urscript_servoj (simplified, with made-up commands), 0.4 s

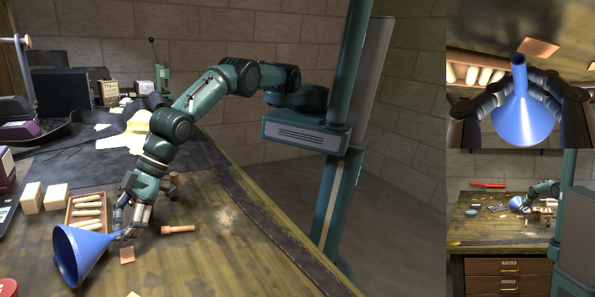R joints -63 -19 74 43 -4 28 -84, 209 706 47, 11 56 -82, -98 19 0, 10, tips 0 -13 122, 10 12 123, -10 12 123. Torso joints 653. Camera -163 968 414, 46 -79 -40, -85 -52 4
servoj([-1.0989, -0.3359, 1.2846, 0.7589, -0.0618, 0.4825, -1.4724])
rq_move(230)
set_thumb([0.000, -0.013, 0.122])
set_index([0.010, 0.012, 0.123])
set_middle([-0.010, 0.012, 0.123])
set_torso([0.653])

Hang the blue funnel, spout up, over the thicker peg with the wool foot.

servoj([-1.0412, -0.4186, 1.1375, 0.9187, -0.0934, 0.4724, -1.4225])
rq_move(255)
set_thumb([0.000, -0.001, 0.117])
set_index([0.010, 0.001, 0.119])
set_middle([-0.010, 0.002, 0.119])
